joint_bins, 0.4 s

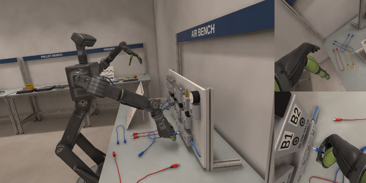R joints 89 59 -119 81 -106 40 -37, 577 -402 66, 52 50 -69, 0 -81 -59, 2, tips 17 34 107, 18 56 109, 7 45 63, -10 43 56, -22 42 51. L joints 106 86 -69 105 89 -91 18, 404 448 412, -1 -1 -100, -100 1 1, 96, tips 15 12 123, 21 -106 124, 4 -106 125, -13 -107 122, -28 -104 102. Torso joints 457. Base. Camera 398 -1228 554, 0 97 -25, 99 -2 -11

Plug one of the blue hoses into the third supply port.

128 126 128 127 128 128 128 0 127 127 129 128 128 128 128 128 128 128 128 128 128 128 128 128 128 128 128 128 128 128 255 128 128 128 128 128 128 128 128 128 128 128 128 128 128 128 128 128 128 128
